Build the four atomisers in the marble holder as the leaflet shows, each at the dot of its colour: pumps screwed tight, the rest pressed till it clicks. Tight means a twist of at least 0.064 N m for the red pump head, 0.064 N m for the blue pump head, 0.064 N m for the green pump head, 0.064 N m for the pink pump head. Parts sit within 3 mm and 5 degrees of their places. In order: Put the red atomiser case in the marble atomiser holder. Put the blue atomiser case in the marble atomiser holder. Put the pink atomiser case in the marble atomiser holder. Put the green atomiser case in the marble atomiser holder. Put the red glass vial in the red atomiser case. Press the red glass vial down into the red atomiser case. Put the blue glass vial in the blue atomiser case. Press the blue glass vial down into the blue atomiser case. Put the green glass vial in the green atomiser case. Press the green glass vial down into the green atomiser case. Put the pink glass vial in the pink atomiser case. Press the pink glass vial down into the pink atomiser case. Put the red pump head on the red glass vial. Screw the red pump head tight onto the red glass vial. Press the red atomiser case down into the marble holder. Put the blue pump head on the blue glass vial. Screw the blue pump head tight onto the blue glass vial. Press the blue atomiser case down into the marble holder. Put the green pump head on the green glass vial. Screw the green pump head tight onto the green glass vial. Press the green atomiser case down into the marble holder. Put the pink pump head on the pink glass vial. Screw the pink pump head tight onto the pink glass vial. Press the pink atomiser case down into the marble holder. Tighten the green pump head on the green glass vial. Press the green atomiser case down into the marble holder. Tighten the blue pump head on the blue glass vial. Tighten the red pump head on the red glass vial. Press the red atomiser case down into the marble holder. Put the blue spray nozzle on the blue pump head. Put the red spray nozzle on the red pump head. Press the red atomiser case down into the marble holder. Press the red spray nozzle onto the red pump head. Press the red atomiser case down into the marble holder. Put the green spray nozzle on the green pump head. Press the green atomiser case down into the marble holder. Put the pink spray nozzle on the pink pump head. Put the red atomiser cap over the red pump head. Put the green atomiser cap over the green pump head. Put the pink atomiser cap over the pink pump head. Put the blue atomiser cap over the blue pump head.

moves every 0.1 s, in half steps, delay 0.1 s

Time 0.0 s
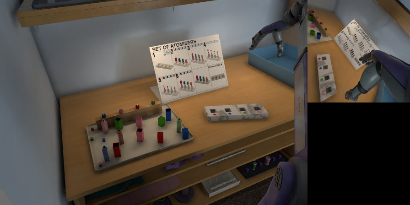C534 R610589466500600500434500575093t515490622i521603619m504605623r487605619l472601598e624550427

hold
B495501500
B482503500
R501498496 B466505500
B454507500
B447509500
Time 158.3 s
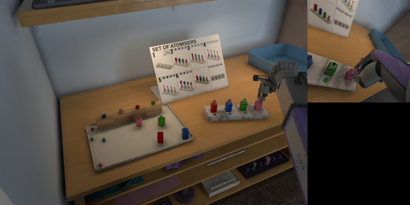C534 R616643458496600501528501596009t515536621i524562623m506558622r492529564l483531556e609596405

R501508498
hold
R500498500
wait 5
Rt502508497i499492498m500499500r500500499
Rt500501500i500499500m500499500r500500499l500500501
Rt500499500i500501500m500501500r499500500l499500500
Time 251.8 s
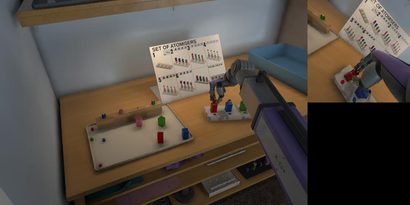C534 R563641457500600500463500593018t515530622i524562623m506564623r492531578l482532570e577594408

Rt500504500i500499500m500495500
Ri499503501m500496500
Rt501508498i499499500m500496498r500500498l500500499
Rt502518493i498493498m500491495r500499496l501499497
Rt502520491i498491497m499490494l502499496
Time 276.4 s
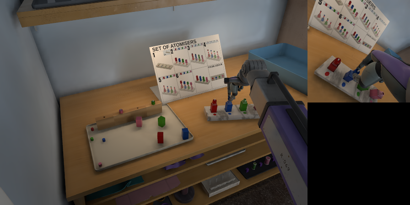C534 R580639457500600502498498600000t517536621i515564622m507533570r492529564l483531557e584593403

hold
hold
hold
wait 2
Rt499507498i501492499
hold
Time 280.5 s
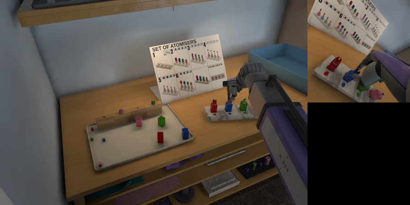C534 R580640457503600506498494600000t515536622i515564622m507533570r492529564l483531557e583595402

hold
hold
hold
R501498498
R501494498
R501490498
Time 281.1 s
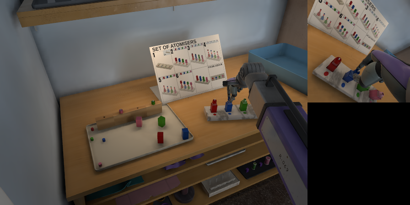C534 R580640457503600506498494600000t515536622i515564622m507533570r492529564l483531557e583594402

hold
hold
hold
R499500498502500501500
hold
R499500496
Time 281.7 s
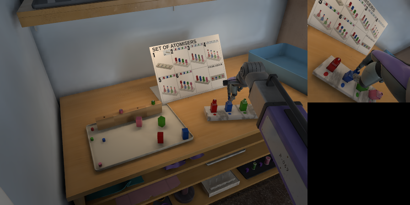C534 R580639457503600507498493600000t515536622i515564622m507533570r492529564l483531557e583594401

R499500498
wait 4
R501500498
R501502498
R500504500
R500504500
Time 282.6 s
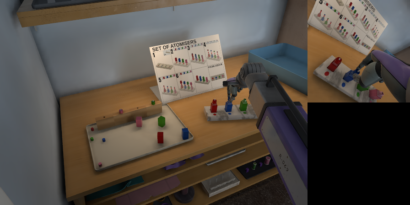C534 R580639457503600507498493600000t515536622i515564622m507533570r492529564l483531557e582594401

R500504500
R501504498
R501504498
R500498500
hold
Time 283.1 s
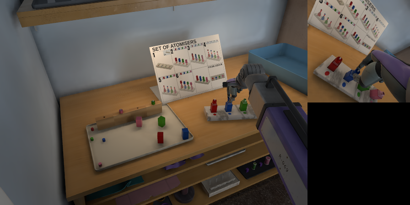C534 R580640457503600507498493600000t516536622i515564622m507533570r492529564l483531557e582595401

hold
hold
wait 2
R501494498
R501490498
R501490498
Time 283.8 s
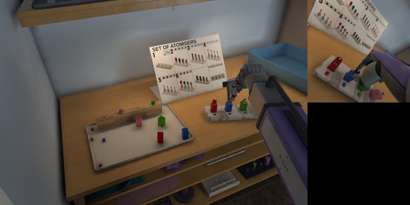C534 R580640457503600507498493600000t516536622i515564622m507533570r492529564l483531557e582595401

hold
hold
hold
R502498501
R504500501499500502500
R504500501
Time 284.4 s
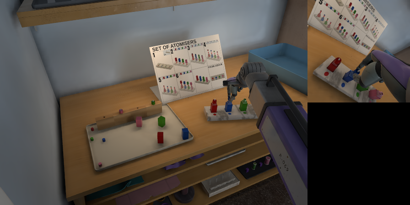C534 R580639457503600507498493600000t516536622i515564622m507533570r492529564l483531557e583594401

hold
Rt500509497
hold
hold
R500500500
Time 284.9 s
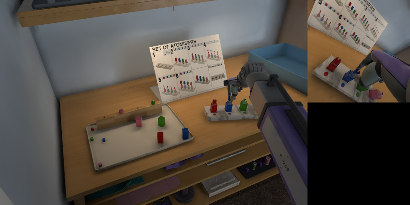C534 R581639457502600507498494600000t515536622i515564622m507533570r492529564l483531557e583594401

hold
R500502500
R501504498
R501504498
R501504498
R500504500
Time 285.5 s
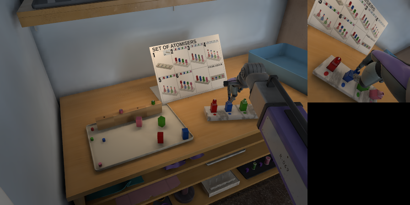C534 R581640457502600506498494600000t515536622i515564622m507533570r492529564l483531557e583595401

R500506500
R500498500
hold
hold
hold
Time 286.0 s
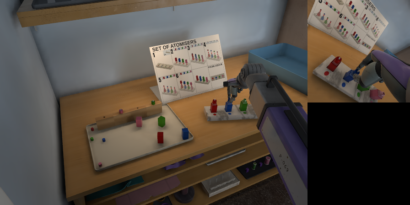C534 R580640457502600506498494600000t515536622i516564622m507533570r492529564l483531557e583595401

hold
hold
hold
R500494500t501510496
R501490498
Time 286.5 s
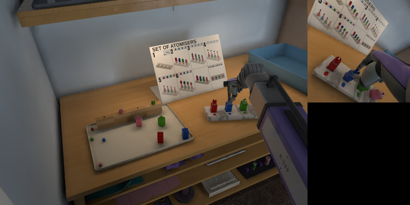C534 R581640457502600506498494600000t515536622i516564622m507533570r492529564l483531557e583595401

R501490498
hold
hold
hold
R496500499
R494500498498500499500
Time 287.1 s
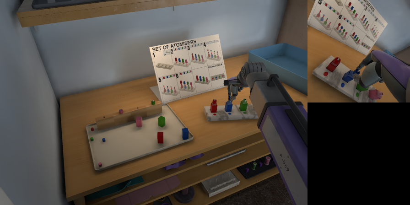C534 R581639457502600507498494600000t515536622i516564622m507533570r492529564l483531557e583594401

hold
hold
R500498500
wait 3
R500500500
R501502498
R501504498
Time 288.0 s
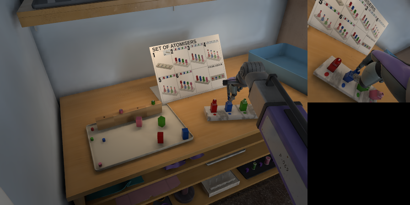C534 R580639457502600506498494600000t515536622i516564622m507533570r492529564l483531557e583594402

R501504498
R500506500
hold
R500506500
R501498498
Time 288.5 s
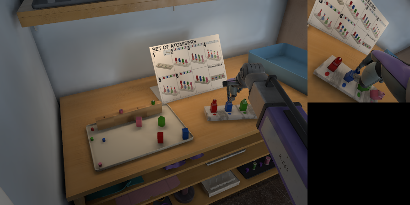C534 R580640457502600506498494600000t515536621i515564622m507533570r492529564l483531557e583595402

hold
hold
hold
R500498500
hold
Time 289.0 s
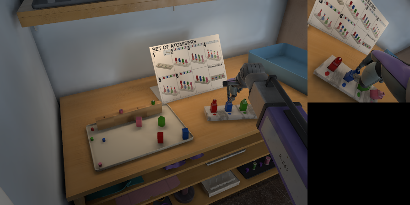C534 R580640457502600506498494600000t515536621i515564622m507533570r492529564l483531557e583595401

R500496500
R500490500
R500488500
R501492498
hold
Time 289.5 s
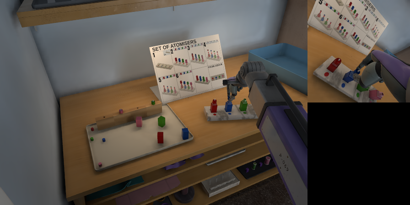C534 R580639457502600506498494600000t515536621i515564622m507533570r492529564l483531557e583594402

hold
hold
R502500499503500503500
R505502497507500506500t502509497
R506502495507500506500
hold
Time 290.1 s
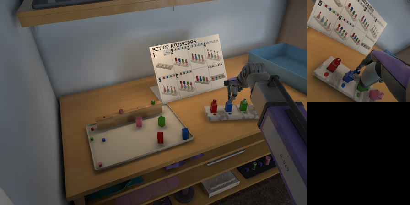C534 R580639457500600508498492600000t515536621i515564622m507533570r492529564l483531557e584594401

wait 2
R500500500
R500504500
R500506500
R500506500
R500504500
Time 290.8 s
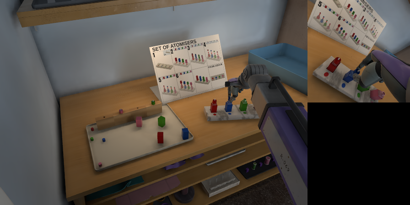C534 R581640457499600509498491600000t516536621i515564622m507533570r492529564l483531557e584595400

R501504498
R501504498
R500504500
hold
R501498498
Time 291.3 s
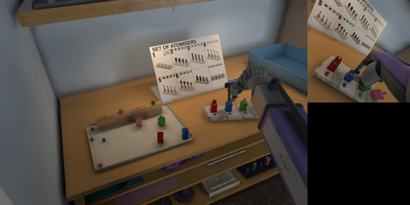C534 R581641457499600509498491600000t516536621i515564622m507533570r492529564l483531557e584597400

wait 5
Rt500505498i501495499r500500499l500500501
Rt500501500i500499500r500500499l500500501
Rt500499500i500501500r499500500l501500500
Rr499500500l501500500
Rt500499500i500501500r500500499
Rt500499500r500500499
Rt500496500i500503500
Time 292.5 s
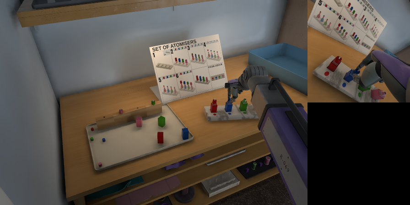C534 R581641457499600509498491600000t516535622i515566623m507533570r492528565l483531556e584596400

hold
Rt500496500m500500503r500500502l500500502
Rt500495500i500502500m500502505r500501506l500500505
R499498502498500499500t500495500i500501500m500502508l499501510
R497498503492500498500m499502511l499501507
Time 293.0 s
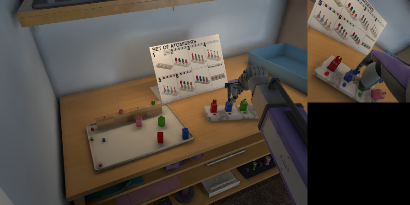C534 R581641457499600509498491600008t516529622i515570623m507534574r492529569l483530559e584596400

R497496503488500499500t499498500i499499500r500501503
R497496503486500498500m499501504r500501503l500501502
R499498502490500499500i500499500m500501503l500501502
Rm500501503r499501503l500501502
Rr499501504l500501505
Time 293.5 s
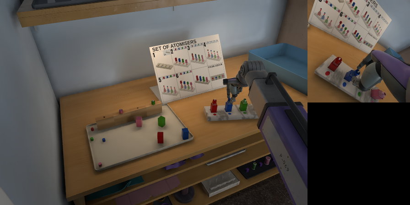C534 R580641457500600501498499600011t515527622i515569623m506535583r492530574l482532566e583594404

Rm500501502
R500498500l500500502
Ri500501500l501500502
Rt500504500i500497500l501500501
hold
hold
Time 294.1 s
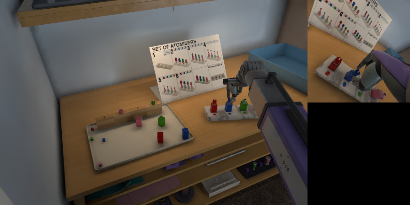C534 R580641458500600500498500600011t515527622i515569623m506536586r491531578l482532570e584594405

Rt500504500i500496499
Ri500495499
Rt500503501i500497500
Rt500503500i500503500
Rt500504500i499506501
Rt500503499i501500500m500499499r500500499l501500500
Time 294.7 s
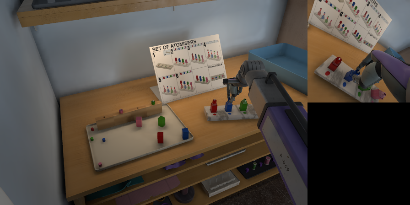C534 R580641458500600500498500600003t515533622i515565623m506537586r491531578l482532570e584594405

Rt500504498i500497499m500498496r500499496l501499497
Rt500505498i500495499l501499496
Rm500498496r500499496
Ri500498500m500499496r500499496l501500497
Rr500499496
Rm500500497r500499496l501500498
Rr500500497
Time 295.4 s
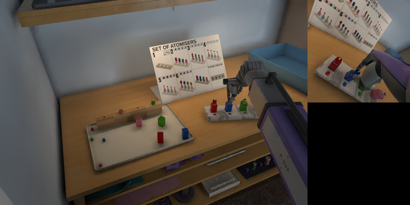C534 R580641457500600500498500600000t515534622i515564622m506534580r491530573l482531565e584594405

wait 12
Rt500502499m500501502r500500502l500500501
Rt500496500i500504500m500501503r500501503l500501503
Rt499495500i501505500m500502504r500501504l500501504
Rt494497500i505504500m500501504r500501504l500501504
Rt489501500i510499500m500501504r500501503
Rt487506500i512495500m500501503r500501503l500501502
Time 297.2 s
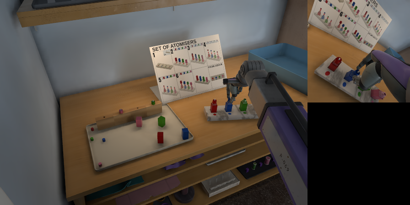C534 R580641458500600500498500600007t513530622i517568622m506536583r492531576l482532567e584594405

Rt491508500i509493500m500501503l500501502
Rt497507500i503493500r499501502
Rt503507499i498493499m500501502l500500502
Rt506508499i496493499r500501502
Rt506506499i496496499l500500501
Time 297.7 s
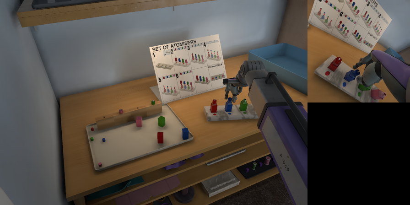C534 R580641458500600500498500600000t502536622i528559622m506537587r491532579l482533570e584594405

Rt505505499
Rt506504499i497499500m499500501
Rt507504499i497499500
Rt508503498i496499499l500501501
Rt509503498i495499499m500500501
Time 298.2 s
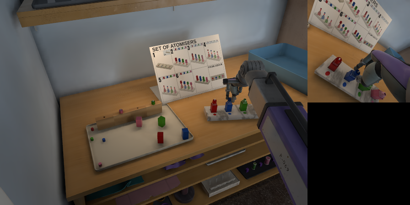C534 R580641458500600500498500600000t505537622i524559622m506538587r491533580l482533571e583594405

Rt509504498i494498499
Rt508505498
Rt507506498i497497499
Rt503500499i498503500r500500501
Rt502497499i498505500
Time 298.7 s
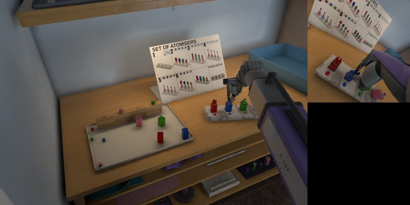C534 R580641458500600500498500600001t513534622i517562622m506538588r491533581l482534571e584594405

Rt501496500i499506500
Rt497497500i502504500
Rt491500501i508500500m500501501
Rt487504500i513496500
Rt487507500i512494500
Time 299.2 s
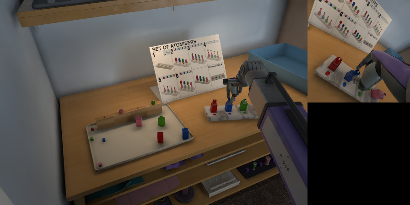C534 R580641458500600500498500600008t512530622i518568623m506538588r491533581l482534571e584594405

Rt494507499i506493499
Rt501507500i500493499
Rt505507499i496493498
Rt506506500
Ri497497499
